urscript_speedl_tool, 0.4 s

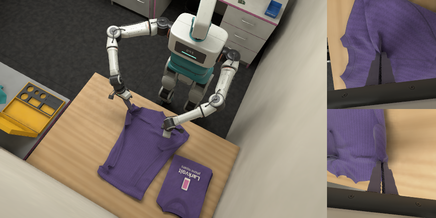R -106 1553 700, 32 91 -27, -68 42 60, 4. L 152 1628 559, 3 99 14, -22 14 -96, 2. Base. Camera 2456, 7 91 41, 100 -8 0

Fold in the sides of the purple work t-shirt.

speedl(in_tool([0.000, 0.000, 0.000, 0.00, 0.00, 0.00]), a=5) # right
rq_move(245) # right
speedl(in_tool([-0.011, -0.005, -0.028, -0.09, -0.01, -0.04]), a=5) # left
rq_move(255) # left
set_base([0.000, 0.000, 0.000])
